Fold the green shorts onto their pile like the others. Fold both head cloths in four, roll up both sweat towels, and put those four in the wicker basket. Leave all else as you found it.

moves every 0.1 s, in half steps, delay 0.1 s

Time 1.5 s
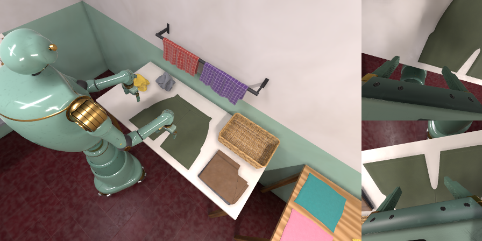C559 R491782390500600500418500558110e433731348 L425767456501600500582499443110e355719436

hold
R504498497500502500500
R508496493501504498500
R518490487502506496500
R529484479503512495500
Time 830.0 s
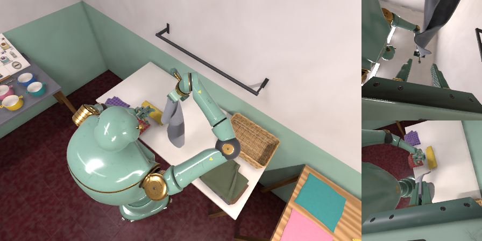C559 R497678388464588531564500577003e551650311 L464750412554429455564500577049e380747412

hold
hold
hold
hold
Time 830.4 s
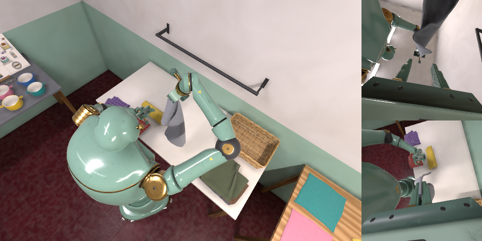C559 R497678388464588531564500577003e551650311 L464750412554429455564500577049e380747412

hold
hold
hold
hold
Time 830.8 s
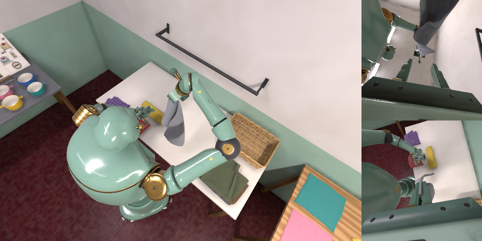C559 R497678388464588531564500577003e551650311 L464750412554429455564500577049e380747412

hold
hold
hold
hold
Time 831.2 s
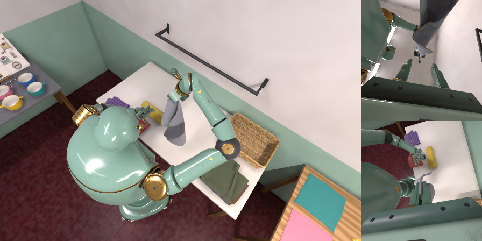C559 R497678388464588531564500577003e551650311 L464750412554429455564500577049e380747412

hold
hold
hold
hold
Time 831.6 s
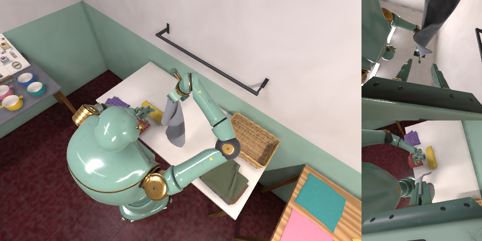C559 R497678388464588531564500577003e551650311 L464750412554429455564500577049e380747412

hold
hold
hold
hold
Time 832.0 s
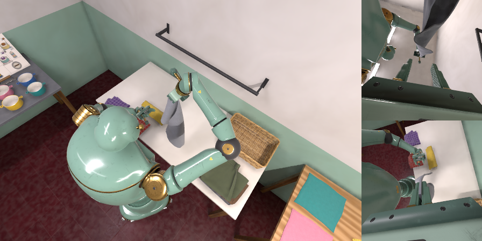C559 R497678388464588531564500577003e551650311 L464750412554429455564500577049e380747412

hold
hold
hold
hold
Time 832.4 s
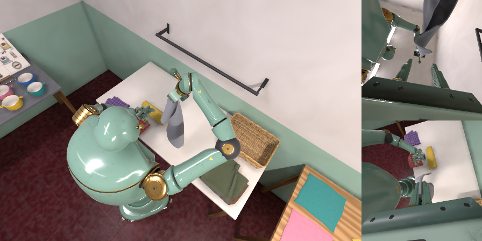C559 R497678388464588531564500577003e551650311 L464750412554429455564500577049e380747412

hold
hold
hold
hold
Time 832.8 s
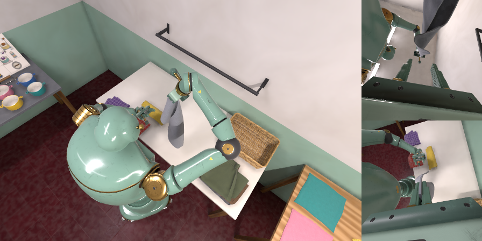C559 R497678388464588531564500577003e551650311 L464750412554429455564500577049e380747412

hold
hold
hold
hold
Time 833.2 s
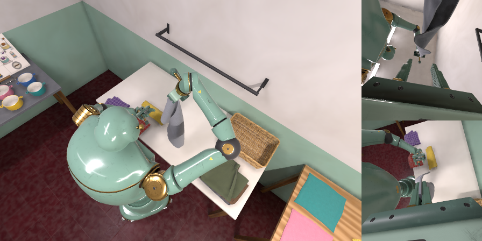C559 R497678388464588531564500577003e551650311 L464750412554429455564500577049e380747412

hold
hold
hold
hold
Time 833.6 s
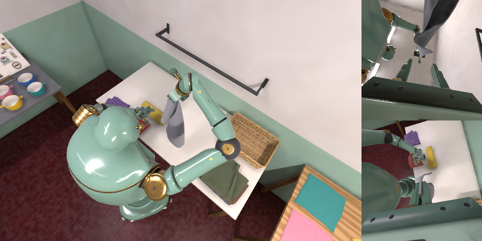C559 R497678388464588531564500577003e551650311 L464750412554429455564500577049e380747412

hold
hold
hold
hold
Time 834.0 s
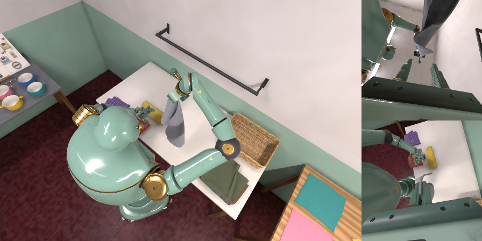C559 R497678388464588531564500577003e551650311 L464750412554429455564500577049e380747412

hold
hold
hold
hold
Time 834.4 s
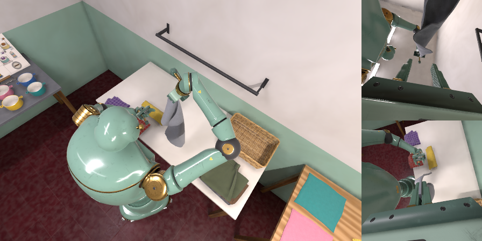C559 R497678388464588531564500577003e551650311 L464750412554429455564500577049e380747412

hold
hold
hold
hold
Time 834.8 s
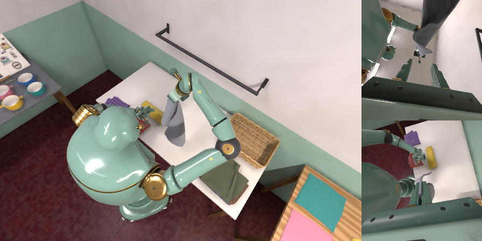C559 R497678388464588531564500577003e551650311 L464750412554429455564500577049e380747412

hold
hold
hold
hold
hold
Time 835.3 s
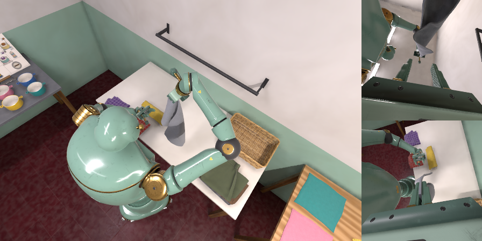C559 R497678388464588531564500577003e551650311 L464750412554429455564500577049e380747412

hold
hold
hold
hold
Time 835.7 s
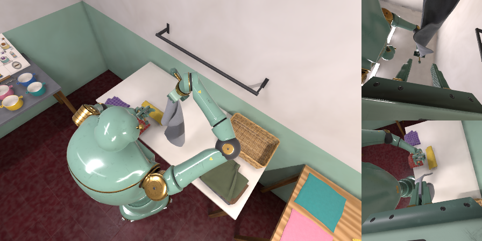C559 R497678388464588531564500577003e551650311 L464750412554429455564500577049e380747412

hold
hold
hold
hold
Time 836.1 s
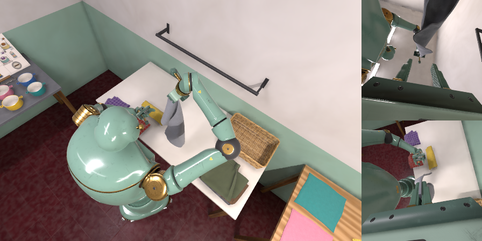C559 R497678388464588531564500577003e551650311 L464750412554429455564500577049e380747412

hold
hold
hold
hold
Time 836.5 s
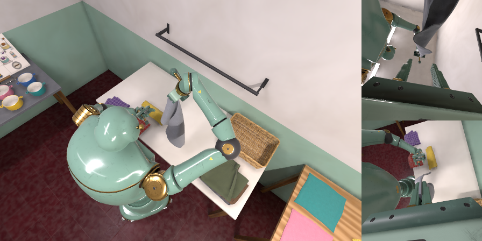C559 R497678388464588531564500577003e551650311 L464750412554429455564500577049e380747412

hold
hold
hold
hold
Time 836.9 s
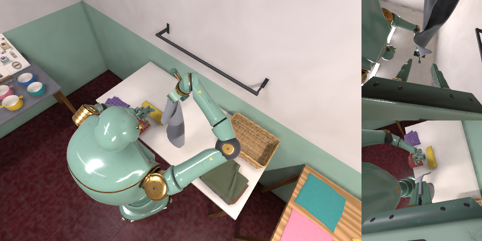C559 R497678388464588531564500577003e551650311 L464750412554429455564500577049e380747412

hold
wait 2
R499500497500498500500 L501498498
R498500499500496500500 L502498496498502499500
R500498500500492500500 L503496495498504499500e503510490
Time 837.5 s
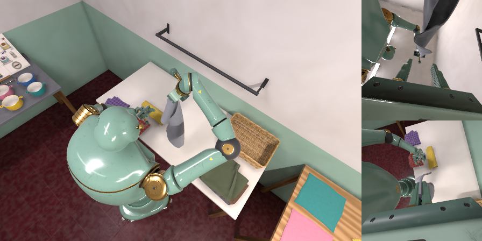C559 R497678388463588530563500577003e551650311 L464750412554429455565500576049e381747412

R500498500500488500500 L505492494496504498500e502512487
R498498499500484500500 L507490490495506497500e504510488
R498500499500480500500 L508488488494506499500e505508489
R498500499500478500500 L509488487494506499500e505508489
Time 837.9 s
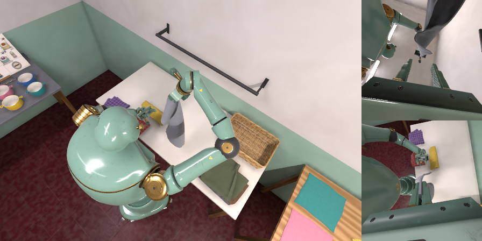C559 R497678388460588525554500584003e551651313 L466748410551427455568502573049e381749410

R498498499501478498500 L509486487495508497503e508510488
R498498499501478498500 L509486487495508497500e508510488
R498500499500478500500 L508486488492508498500e507508490
R498500499499478502500 L508488488492508498500e508510488
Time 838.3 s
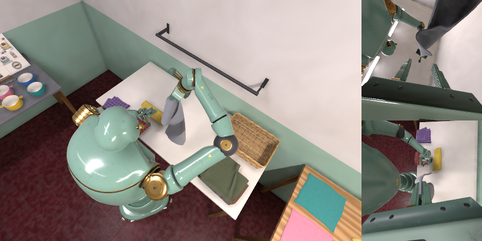C559 R496678388457588519539499592003e550652316 L468745408547424456572505569052e383751407

R498500499500478500500 L508488488494506499500e508510488
R498498499500478500500 L511488488495506497500
R498498499500478500500 L509486487493508496500
R501500498500478500500 L509486487494508499500
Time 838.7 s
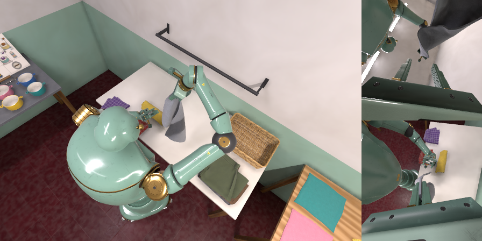C559 R496678388454588511523500597003e548652319 L470742405543421457576507565052e385753405

R500500500498478499500 L509488487494508499500
R498498499498478499500 L508488488492508498500
R498498499501478498500 L508486488493506496500
R499498497501478498500 L510486489495506497500
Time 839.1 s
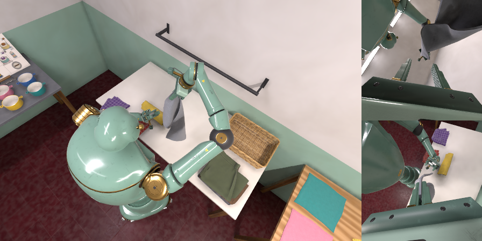C559 R496678388453588503506500600003e546651322 L472740402540418459580509560052e387754404

R501500498500478500500 L511488488494508499500
R500500500500478500500 L509488487494508499500
R500500500500478500500 L508488488495508497500
R498498499500478500500 L508488488495506497500
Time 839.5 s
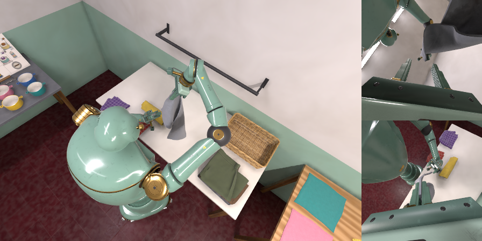C559 R497678388453588495489500599003e544651325 L474737400536415461583510554052e390754404

R499498497500478500500 L509488487492506498503
R501498498500478500500 L509486487492508498500
R501500498500478500500 L508486488494508499500
R500500500500480500500 L510488489494508499500
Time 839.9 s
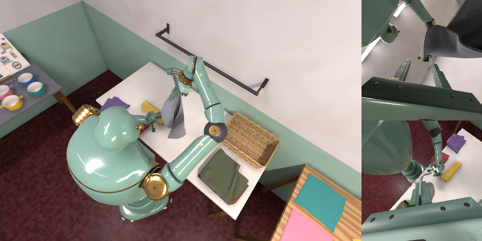C559 R497678388454588487472499596003e541650328 L476734397533413463586512549055e392755403

R500498500498480499500 L510488489495506497500
R501498498499482497500 L507490490495506497500
R499500497501486498500 L504492493
R498500499500490500500 L503494495498502499500
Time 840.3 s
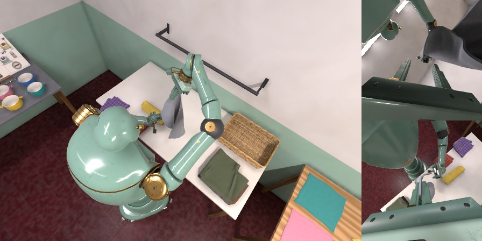C559 R497678388457588481460500592003e537648331 L478732395530411465589512545055e394756402

R500500500500494500500 L502496496498502499500
L501498498
hold
R499498497
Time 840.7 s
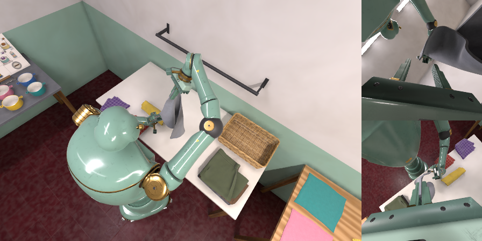C559 R497678388458588480458500591003e537648331 L478732395529411466589513544055e395756401

hold
hold
hold
hold
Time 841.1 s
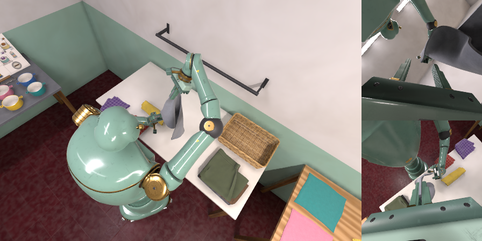C559 R497678388458588480458500591003e537648331 L478732395529411466589512544055e395756401

hold
hold
hold
hold
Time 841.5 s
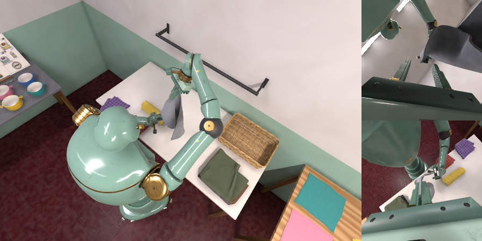C559 R497678388458588480458500591003e537648331 L478732395529411466589512544055e395756401

hold
hold
hold
hold
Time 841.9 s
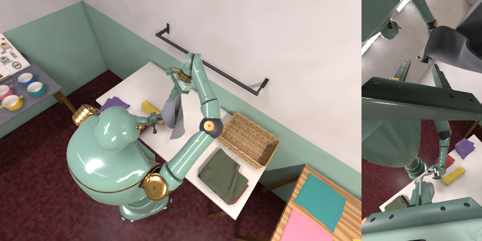C559 R497678388458588480458500591003e537648331 L478732395529411466589512544055e395756401

hold
hold
hold
hold
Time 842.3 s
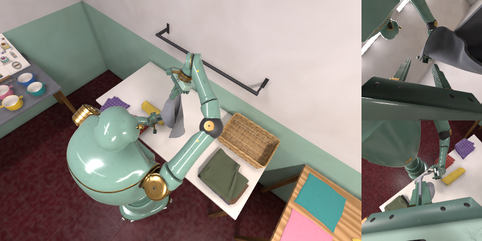C559 R497678388458588480458500591003e537648331 L478732395529411466589513544055e395756401

hold
hold
hold
hold
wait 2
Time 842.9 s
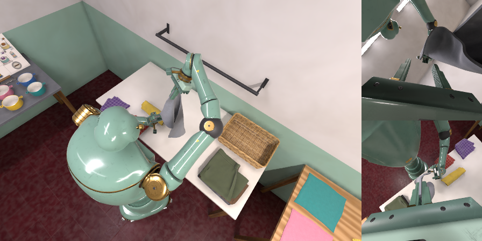C559 R497678388458588480458500591003e537648331 L478732395529411466589512544055e395756401

hold
hold
hold
hold
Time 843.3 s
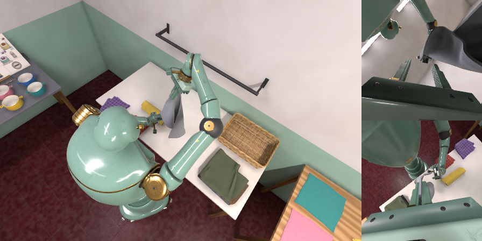C559 R497678388458588480458500591003e537648331 L478732395529411466589512544055e395756401

hold
hold
L501496498
L503492495
L504486493
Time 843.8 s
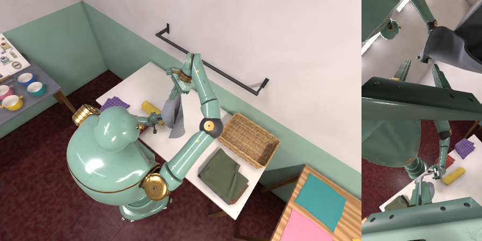C559 R497678388458588480458500591003e537648331 L479731395529411466589512544055e395756401

L505482489500500500497
L507476486e496496507
L508472484
L510470485
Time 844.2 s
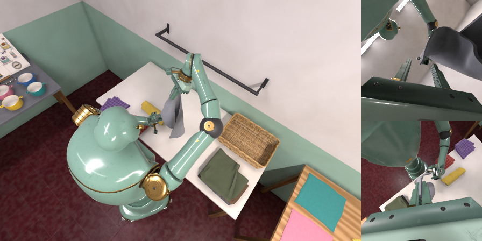C559 R497678388458588480458500591003e537648331 L480726392529411466589512544052e394756402

L510470485500500500496
L510470485
L509468487499500502494
L509468487
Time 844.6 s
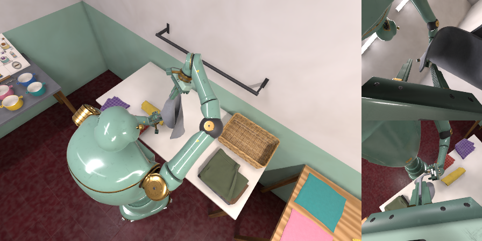C559 R497678388458588480458500591003e537648331 L483719389529411466589513544042e395756402

L509470487500500500495
L511470488
L511470488500500500496
L508472488
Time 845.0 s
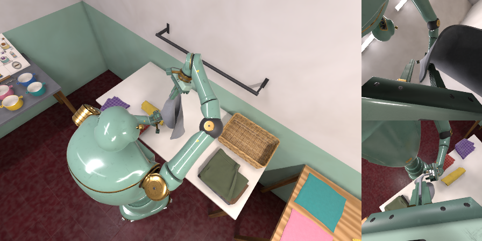C559 R497678388458588480458500591003e537648331 L485712386529411466589513544033e396755403

L506476492
L503484495e503496508
L502492496
L501496498
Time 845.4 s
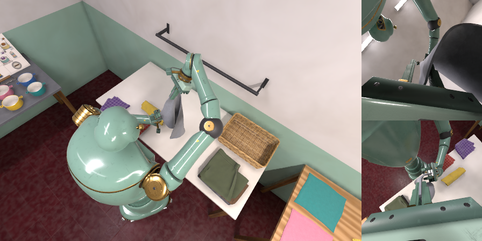C559 R497678388458588480458500591003e537648331 L486709385529411466589513543033e397755404

hold
hold
L498500499500500500489
hold
